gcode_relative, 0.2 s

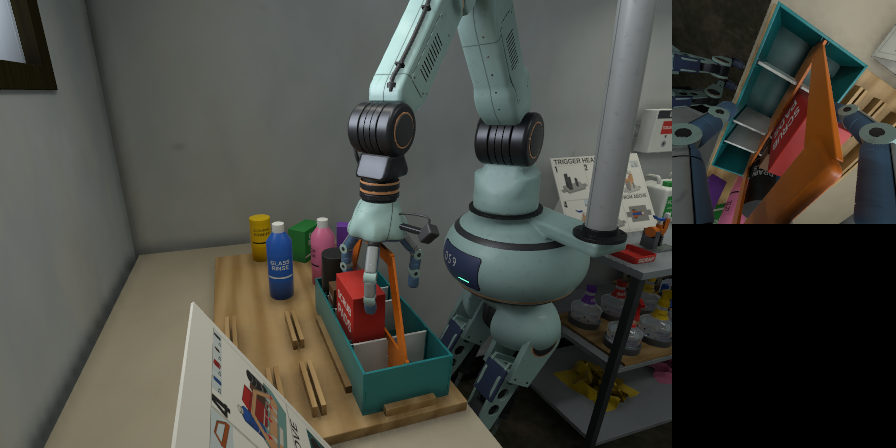R 398 220 154, 0 0 -100, 100 -2 0, 107, tips 0 -66 147, 52 28 147, -52 29 147. Base. Camera 616 726 455, -27 -90 -33, -96 29 0

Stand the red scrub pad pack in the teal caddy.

G91 G1 X0.0 Y0.0 Z0.0 A0.0 B0.0 C0.0 S113.7
M100 (thumb) 0.0 -5.3 0.4
M100 (index) 3.7 2.3 -0.9
M100 (middle) -3.7 2.3 -0.9
